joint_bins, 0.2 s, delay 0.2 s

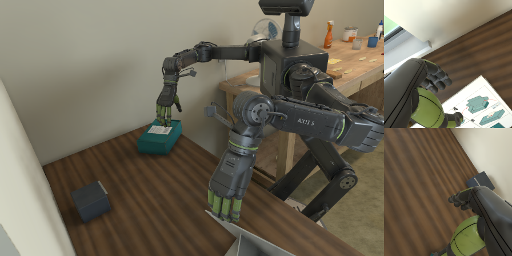R joints 91 24 -85 86 91 -64 1, 513 7 245, -8 -8 -99, 47 87 -11, 96, tips 15 -12 123, 21 106 124, 4 106 125, -12 106 122, -27 103 103. L joints 77 92 -55 85 76 -92 35, 373 613 323, -15 -19 -97, -70 -67 24, 50, tips 15 -15 125, 21 -79 125, 4 -79 125, -12 -79 122, -28 -81 109. Torso joints 441. Base. Camera 440 1068 778, 0 -87 -49, -99 5 -10

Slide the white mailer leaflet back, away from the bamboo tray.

128 128 128 129 128 128 129 255 128 128 128 128 128 128 128 128 128 128 128 128 128 128 128 127 131 131 99 125 130 104 130 128 128 128 128 128 128 128 128 128 128 128 128 128 128 128 128 128 128 128
